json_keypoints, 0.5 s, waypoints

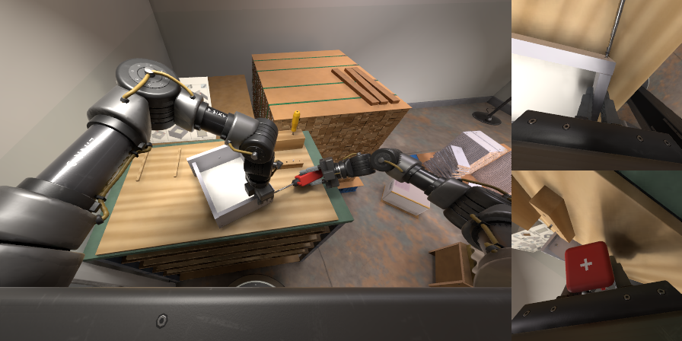R 534 -201 940, 7 88 -47, -63 -33 -70, 42. L 427 -11 957, 0 0 -100, -88 -47 0, 15. Base. Head 0 52. Camera 125 0 1514, 61 0 -79, 0 -100 0
{"right": {"points": [525.2, -306.4, 997.2, 553.1, -190.9, 962.1, 513.9, -211.1, 918.8]}, "left": {"points": [426.9, -10.6, 1076.7, 411.6, -19.0, 956.7, 442.1, -2.6, 956.7]}, "base": [0.0, 0.0, 0.000], "head": [0.000, 0.909]}

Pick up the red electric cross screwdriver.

{"right": {"points": [520.6, -293.1, 995.8, 543.2, -178.7, 957.5, 510.0, -195.9, 921.6]}, "left": {"points": [428.1, -16.7, 1076.5, 421.0, -23.5, 956.5, 438.7, -14.0, 956.6]}}
